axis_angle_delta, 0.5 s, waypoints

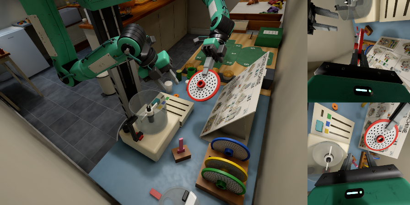R 428 -8 291, 21 44 -87, 58 67 47, 43. L 469 146 283, 33 -75 -57, 11 63 -77, 8. Base. Camera 778 -278 628, -64 34 -69, 58 81 -13

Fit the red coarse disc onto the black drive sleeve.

right position: 4.1 8.7 0.9; rotation: 0.68 -0.02 0.73 11.2
left position: -0.8 1.1 0.2; rotation: -0.90 -0.16 -0.41 3.3; gripper: 0.0
base: 0.0 0.0 0.0
